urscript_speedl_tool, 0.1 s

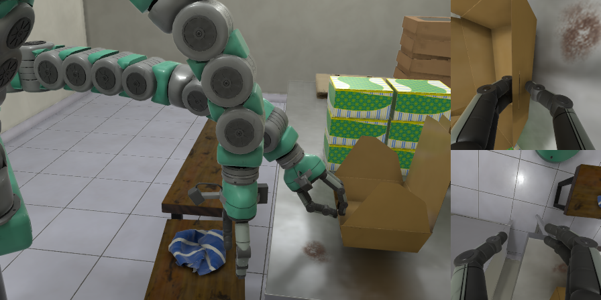R 28 463 659, 0 100 0, -12 0 99, 61, tips 0 -40 146, 12 38 147, -12 38 147. L 250 495 879, 66 75 -9, -74 66 10, 0, tips 0 7 146, 12 -10 147, -12 -10 147. Camera 1305, 1 38 93, 100 -2 0

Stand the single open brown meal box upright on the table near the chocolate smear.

speedl(in_tool([0.000, 0.000, 0.000, 0.00, 0.00, 0.00]), a=5) # right
rq_move(132) # right
set_thumb([0.000, 0.000, 0.000]) # right
set_index([0.000, 0.000, 0.000]) # right
set_middle([0.000, 0.000, 0.000]) # right
speedl(in_tool([0.005, 0.038, 0.045, 0.00, 0.00, 0.00]), a=5) # left
rq_move(255) # left
set_thumb([0.000, 0.000, 0.000]) # left
set_index([0.000, 0.000, 0.000]) # left
set_middle([0.000, 0.000, 0.000]) # left
